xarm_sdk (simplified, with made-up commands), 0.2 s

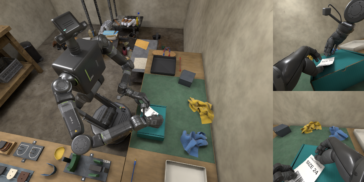R 556 -85 108, -4 64 -76, 100 6 1, 3, tips 15 38 125, 21 56 125, 4 56 125, -13 57 122, -28 58 109. L 455 -44 113, 65 -32 -69, -75 -12 -65, 22, tips 15 -29 125, 24 -66 125, 6 -66 125, -10 -40 66, -21 -39 59. Base. Camera 596 -494 981, -24 53 -81, 94 34 -5
right.set_servo_cartesian([556.2, -85.3, 107.8, 179.5, -40.1, 94.0])
right.set_gripper_position(29)
right.move_thumb(15.2, 37.9, 124.6)
right.move_index(21.2, 56.2, 125.2)
right.move_middle(4.2, 56.1, 125.4)
right.move_ring(-12.6, 56.5, 121.6)
right.move_little(-28.2, 58.2, 109.2)
left.set_servo_cartesian([454.5, -44.0, 112.7, -136.9, -18.7, -97.5])
left.set_gripper_position(193)
left.move_thumb(15.0, -28.7, 124.6)
left.move_index(23.9, -65.6, 125.0)
left.move_middle(6.0, -65.6, 125.2)
left.move_ring(-9.7, -39.8, 65.9)
left.move_little(-21.0, -39.0, 59.5)
base.move(0.0, 0.0, 0.0)

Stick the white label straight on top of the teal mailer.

right.set_servo_cartesian([555.1, -84.9, 103.7, 180.1, -40.3, 93.7])
right.set_gripper_position(27)
right.move_thumb(15.1, 37.4, 124.6)
right.move_index(21.2, 56.3, 125.2)
right.move_middle(4.2, 55.5, 124.7)
right.move_ring(-13.1, 60.4, 123.1)
right.move_little(-29.6, 58.7, 109.4)
left.set_servo_cartesian([459.7, -20.5, 103.2, -140.9, -20.1, -95.6])
left.move_thumb(14.7, -28.7, 124.6)
left.move_index(23.9, -65.7, 125.0)
left.move_middle(6.0, -65.6, 125.1)
left.move_ring(-9.7, -39.9, 66.0)
left.move_little(-20.8, -39.0, 59.5)
